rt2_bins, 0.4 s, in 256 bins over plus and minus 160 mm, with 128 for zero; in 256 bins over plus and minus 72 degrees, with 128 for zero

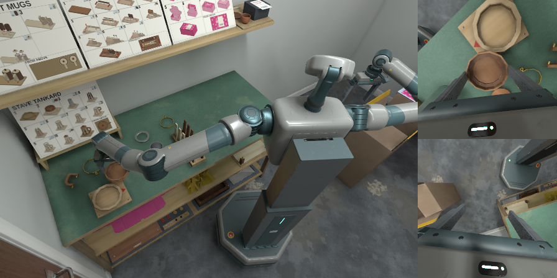R 336 -447 356, 0 0 -100, 0 100 0, 128. L 104 883 92, 1 -1 -100, -2 100 -1, 118. Base. Camera -603 512 1226, 62 -10 -78, -9 -99 6

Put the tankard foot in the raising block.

0 128 128 128 128 128 128 0 56 155 117 127 128 125 39 128 128 128
